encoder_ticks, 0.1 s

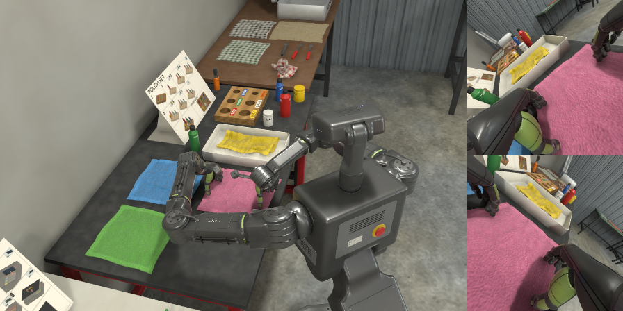R joints 91 -8 -99 96 -114 109 -37, 401 83 21, 4 4 -100, 76 -65 1, 72, tips 15 3 125, 21 90 126, 4 90 125, -13 91 121, -27 91 108. L joints 71 51 -69 85 95 -62 -25, 551 221 23, -4 -3 -100, -60 80 0, 72, tips 15 -3 124, 21 -90 126, 4 -90 125, -13 -90 122, -28 -91 109. Torso joints 343. Base. Camera -713 666 1206, 73 -31 -61, -44 -90 -6
3086,1955,918,3136,751,3290,1630,72,15,3,125,21,90,126,4,90,125,-13,91,121,-27,91,108,2854,2625,1266,3014,3124,1347,1768,72,15,-3,124,21,-90,126,4,-90,125,-13,-90,122,-28,-91,109,343,0,0,2048

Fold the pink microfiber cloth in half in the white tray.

3085,1955,916,3134,749,3288,1629,72,15,4,125,21,91,126,4,90,125,-13,91,121,-27,92,108,2852,2625,1266,3014,3124,1349,1767,72,15,-4,124,21,-90,125,4,-91,126,-13,-91,122,-28,-92,108,343,0,0,2048
